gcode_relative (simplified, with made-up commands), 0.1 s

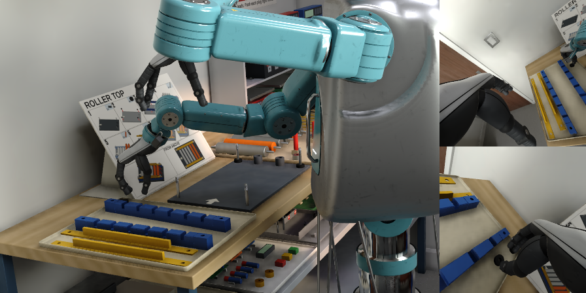R 606 -214 54, 0 0 -100, 99 -17 0, 31, tips 15 24 124, 21 69 126, 4 70 125. L 412 89 336, 0 0 -100, -100 0 0, 96, tips 15 12 123, 21 -106 124, 4 -106 125. Base. Camera 69 1482 623, 18 -95 -26, -98 -16 -8

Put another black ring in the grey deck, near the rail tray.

T1 G91 G1 X-0.1 Y0.1 Z-9.9 A0.0 B0.0 C0.0 S30.6
